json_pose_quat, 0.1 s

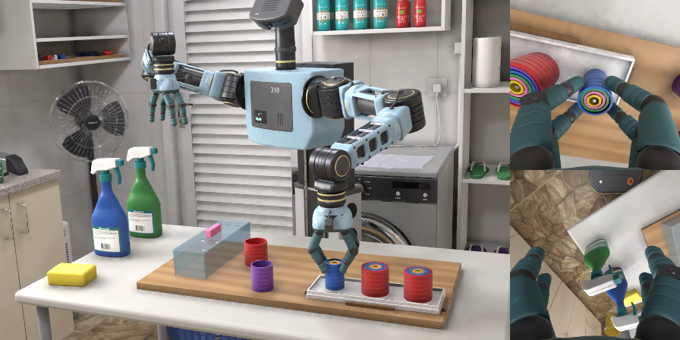R 373 -170 1168, 0 0 -100, 0 100 0, 112, tips 19 -66 131, 19 66 131, -19 66 131, -19 -66 131. L 405 556 916, -3 0 -100, 65 -76 -2, 23, tips 19 19 131, 19 -20 131, -19 -21 132, -19 22 132. Base. Camera 1339 1514 1414, -59 -78 -21, -79 61 -4
{"right": {"position": [0.373, -0.170, 1.168], "rotation": [0.001, 0.000, -1.000, 0.001], "gripper": 0.112, "thumb": [0.019, -0.066, 0.131], "index": [0.019, 0.066, 0.131], "middle": [-0.019, 0.066, 0.131], "ring": [-0.019, -0.066, 0.131]}, "left": {"position": [0.405, 0.556, 0.916], "rotation": [0.006, -0.938, -0.345, 0.014], "gripper": 0.023, "thumb": [0.019, 0.019, 0.131], "index": [0.019, -0.020, 0.131], "middle": [-0.019, -0.021, 0.132], "ring": [-0.019, 0.022, 0.132]}, "base": [0.000, 0.000, 0.000]}

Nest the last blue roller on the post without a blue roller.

{"right": {"rotation": [0.001, 0.000, -1.000, 0.000]}, "left": {"position": [0.405, 0.556, 0.939], "gripper": 0.048, "thumb": [0.018, 0.037, 0.131], "index": [0.019, -0.038, 0.131], "middle": [-0.019, -0.037, 0.131], "ring": [-0.019, 0.039, 0.131]}}
